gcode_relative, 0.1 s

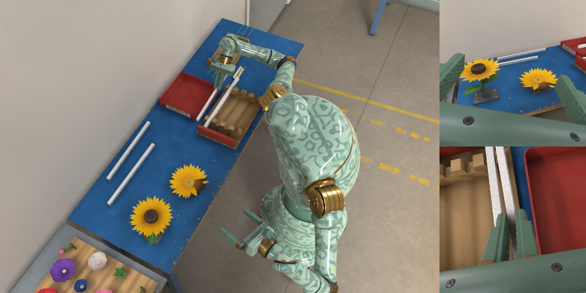R 299 -532 119, 45 47 -76, 73 -69 1, 10. L 458 228 313, 51 -86 -7, -83 -47 -31, 110. Base. Camera 622 755 1621, -13 -53 -84, -96 29 -4

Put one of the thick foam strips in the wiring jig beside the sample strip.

T1 G91 G1 X-24.9 Y-0.8 Z2.2 A-0.1 B0.0 C-0.3 S9.2
